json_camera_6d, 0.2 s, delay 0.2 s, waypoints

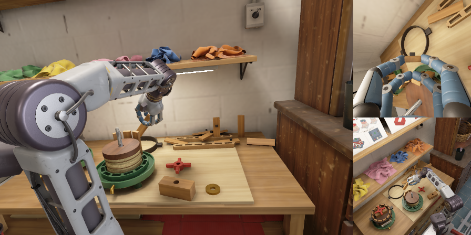R -123 6 838, -29 54 79, 71 68 -21, 26, tips 18 -19 147, 18 23 147, -18 6 142, -18 -5 142. Base. Camera 458, -11 -95 -31
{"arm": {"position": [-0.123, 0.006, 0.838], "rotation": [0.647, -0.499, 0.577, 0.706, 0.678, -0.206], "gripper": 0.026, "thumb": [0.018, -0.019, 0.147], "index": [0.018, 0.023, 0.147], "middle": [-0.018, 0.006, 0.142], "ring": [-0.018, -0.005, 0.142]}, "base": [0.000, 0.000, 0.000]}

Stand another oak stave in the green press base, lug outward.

{"arm": {"position": [-0.208, 0.006, 0.825], "rotation": [0.001, -0.756, 0.654, 0.964, 0.174, 0.199], "gripper": 0.011, "thumb": [0.018, -0.001, 0.139], "index": [0.018, -0.003, 0.137], "middle": [-0.018, -0.004, 0.137], "ring": [-0.018, 0.005, 0.138]}, "base": [0.000, 0.000, 0.000]}
